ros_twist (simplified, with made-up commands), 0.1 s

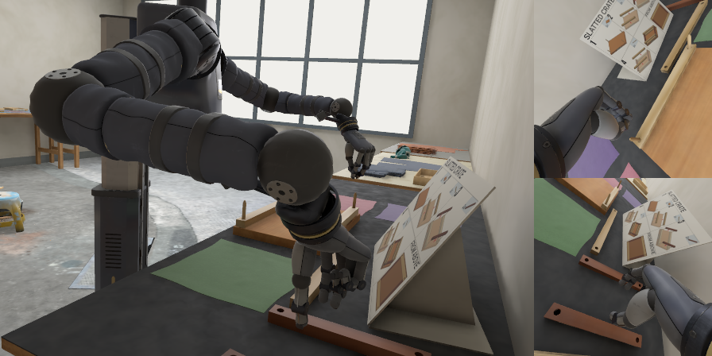R 298 -575 907, 1 1 -100, 65 76 1, 56, tips 15 11 125, 24 82 126, 6 82 126, -10 40 66, -21 39 59. L 548 139 963, 0 0 -100, -50 86 0, 0, tips 14 -42 122, 24 -49 125, 6 -50 125, -10 -42 60, -21 -40 55. Base. Camera 185 -1035 1160, 8 98 -19, 100 -6 8

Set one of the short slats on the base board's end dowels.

right_twist: {linear: {x: -0.044, y: -0.153, z: -0.117}, angular: {x: -0.03, y: 0.00, z: 0.28}}
right_gripper: {position: 0.056}
right_thumb: {thumb_x: 0.000, thumb_y: 0.000, thumb_z: 0.000}
right_index: {index_x: 0.000, index_y: 0.000, index_z: 0.000}
right_middle: {middle_x: 0.000, middle_y: 0.000, middle_z: 0.000}
right_ring: {ring_x: 0.000, ring_y: 0.000, ring_z: 0.000}
right_little: {little_x: 0.000, little_y: 0.000, little_z: 0.000}
left_twist: {linear: {x: 0.000, y: 0.000, z: 0.000}, angular: {x: 0.00, y: 0.00, z: 0.00}}
left_gripper: {position: 0.000}
left_thumb: {thumb_x: 0.000, thumb_y: 0.000, thumb_z: 0.000}
left_index: {index_x: 0.000, index_y: 0.000, index_z: 0.000}
left_middle: {middle_x: 0.000, middle_y: 0.000, middle_z: 0.000}
left_ring: {ring_x: 0.000, ring_y: 0.000, ring_z: 0.000}
left_little: {little_x: 0.000, little_y: 0.000, little_z: 0.000}
cmd_vel: {linear: {x: 0.000, y: 0.000}, angular: {z: 0.00}}
